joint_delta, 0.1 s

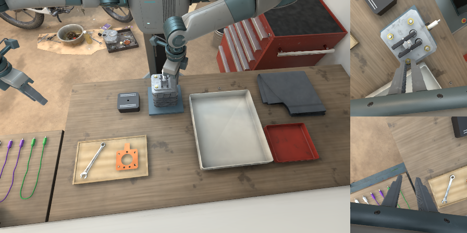R joints 124 67 -113 94 -77 98 -124, 558 -511 227, 0 0 -100, 52 85 0, 33. L joints 119 18 -109 110 -67 74 -33, 512 23 186, 0 0 -100, -89 45 0, 12. Torso joints 671. Base. Camera 973 -44 813, -43 7 -90, 12 99 2

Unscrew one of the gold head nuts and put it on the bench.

R500500500499500500499500 L546483445506537450850488 B500500500
